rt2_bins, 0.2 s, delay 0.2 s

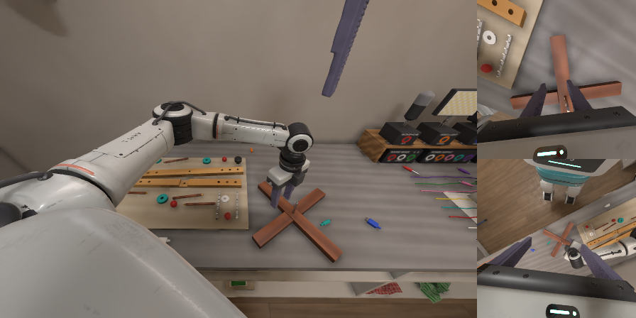R 372 7 474, 0 0 -100, 0 100 0, 128. L 501 124 56, 1 0 -100, 94 -34 1, 53. Base. Head 36 40. Camera 139 49 529, 62 44 -64, 58 -81 0

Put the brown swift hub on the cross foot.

0 128 128 128 128 128 128 0 106 159 129 128 128 129 149 128 128 128 128 128
